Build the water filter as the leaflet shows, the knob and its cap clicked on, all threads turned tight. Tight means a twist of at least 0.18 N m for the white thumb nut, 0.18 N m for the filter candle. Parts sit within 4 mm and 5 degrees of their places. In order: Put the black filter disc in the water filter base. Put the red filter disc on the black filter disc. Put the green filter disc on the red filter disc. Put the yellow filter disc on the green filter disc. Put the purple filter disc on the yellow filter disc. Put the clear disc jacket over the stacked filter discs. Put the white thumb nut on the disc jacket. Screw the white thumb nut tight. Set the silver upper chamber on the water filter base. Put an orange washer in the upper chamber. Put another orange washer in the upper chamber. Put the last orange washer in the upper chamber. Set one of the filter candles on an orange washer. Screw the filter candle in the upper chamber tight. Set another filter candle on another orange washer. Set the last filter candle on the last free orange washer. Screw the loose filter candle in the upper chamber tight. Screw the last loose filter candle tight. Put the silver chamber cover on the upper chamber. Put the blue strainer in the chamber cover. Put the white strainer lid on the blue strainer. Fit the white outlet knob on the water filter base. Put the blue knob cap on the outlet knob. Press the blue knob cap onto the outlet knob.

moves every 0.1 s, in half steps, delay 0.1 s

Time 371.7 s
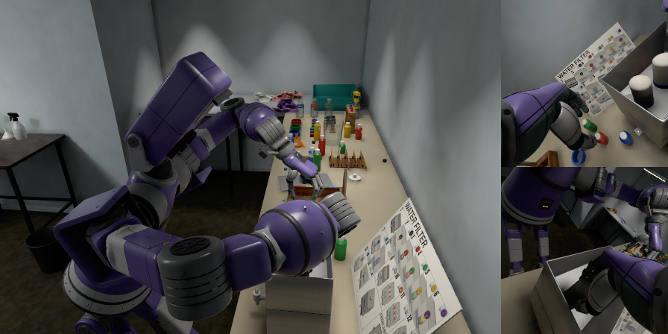C526 R521644408500600499481501598034t514522624i524572625m506572625r490540560e469588341 L534639480500600501406500534045t515484624i524423625m506423626r490460566e483596559

R498500499501608498500t503524493i498486496m500486495r500501498e430452475
R500500500503594500500r500501498
R500498500503578500500t503523494e460436511
R498498499500570500500t503524493r500501499
R498498499500566500500t502525493r500501499e480436532
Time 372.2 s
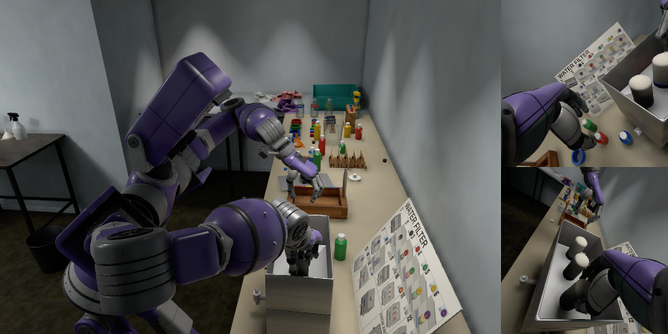C526 R521644408500600500563500578034t515522624i523572625m506572625r490542556e456572340 L534639480500600501406500534045t515484624i524423625m506423626r490460566e483595559

R497498500500566500500e491462523
R499500502500564500500e502484514
R500500500500570500500e519504508
R500500500500584500500e538518509
R502500501501596498500e559524520
